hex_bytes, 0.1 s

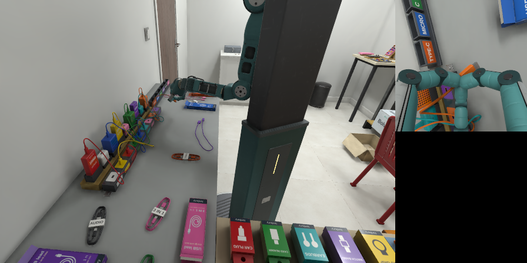R -142 489 1158, -40 79 46, 40 61 -69, 0, tips 0 -9 137, 5 3 135, -9 5 137. Base. Camera 580, 1 53 85, 100 -1 0

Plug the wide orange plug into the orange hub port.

73580A8257FD67F8CCFFF800800800800800800800800800800800800
